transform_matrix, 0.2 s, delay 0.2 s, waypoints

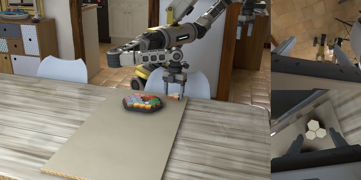R 329 -314 39, 0 -1 -100, 97 24 0, 75. L 352 265 249, 0 0 -100, 0 -100 0, 110. Base. Camera 1188 -1325 645, -69 60 -40, 66 75 -1
right matrix: -0.243 0.970 0.000 0.329 0.970 0.243 -0.007 -0.314 -0.007 -0.002 -1.000 0.039; gripper: 0.075
left matrix: 1.000 -0.004 0.000 0.352 -0.004 -1.000 0.000 0.265 0.000 0.000 -1.000 0.249; gripper: 0.110
base: 0.000 0.000 0.000

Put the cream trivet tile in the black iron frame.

right matrix: -0.243 0.970 0.000 0.330 0.970 0.243 -0.007 -0.314 -0.007 -0.002 -1.000 0.038; gripper: 0.035
left matrix: 1.000 -0.010 0.000 0.352 -0.010 -1.000 0.000 0.265 0.000 0.000 -1.000 0.249
